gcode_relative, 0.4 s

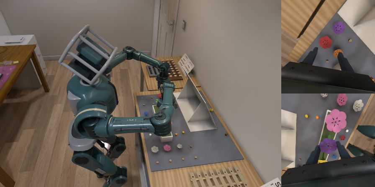R 454 -28 160, -1 0 -100, -87 -50 1, 53. L 516 278 98, 0 0 -100, 48 -88 0, 66. Base. Camera 174 -807 1000, 12 76 -64, 99 -14 2

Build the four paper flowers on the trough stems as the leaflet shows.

T1 G91 G1 X0.1 Y0.7 Z-2.9 A0.0 B-0.2 C-0.2 S49.9
T2 G91 G1 X1.8 Y12.0 Z-35.3 A0.0 B0.1 C1.2 S65.6
